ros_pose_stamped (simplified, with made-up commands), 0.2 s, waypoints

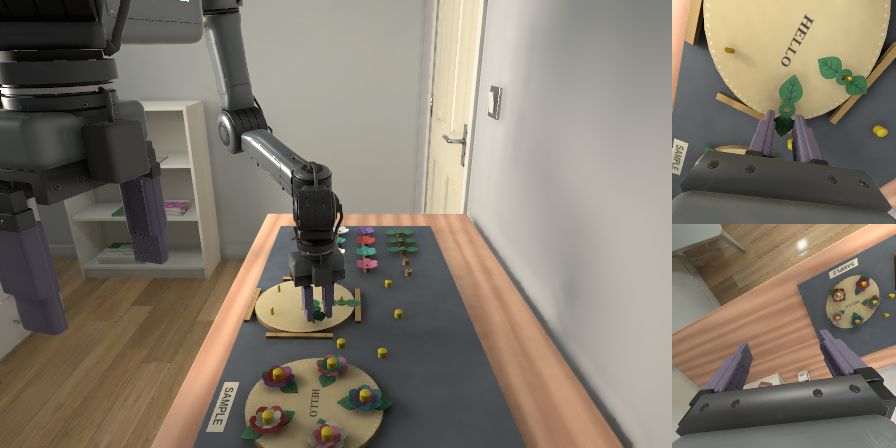R 326 -430 374, 0 0 -100, 0 100 0, 94. L 322 38 56, 0 0 -100, 82 57 0, 27. Base. Camera 580 -662 530, -28 89 -37, 96 29 -1
right_pose: {position: {x: 0.3255, y: -0.4297, z: 0.3735}, orientation: {x: 0.000, y: 1.000, z: 0.000, w: 0.000}}
right_gripper: {position: 0.0940}
left_pose: {position: {x: 0.3218, y: 0.0375, z: 0.0558}, orientation: {x: -0.464, y: -0.886, z: -0.001, w: 0.000}}
left_gripper: {position: 0.0272}
base: {forward: 0.0000, left: 0.0000, turn_left: 0.000}

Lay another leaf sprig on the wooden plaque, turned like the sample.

right_pose: {position: {x: 0.3254, y: -0.4296, z: 0.3735}, orientation: {x: 0.000, y: 1.000, z: 0.000, w: 0.000}}
left_pose: {position: {x: 0.3195, y: 0.0314, z: 0.0549}, orientation: {x: -0.475, y: -0.880, z: -0.001, w: 0.001}}
left_gripper: {position: 0.0262}
base: {forward: 0.0000, left: 0.0001, turn_left: 0.000}
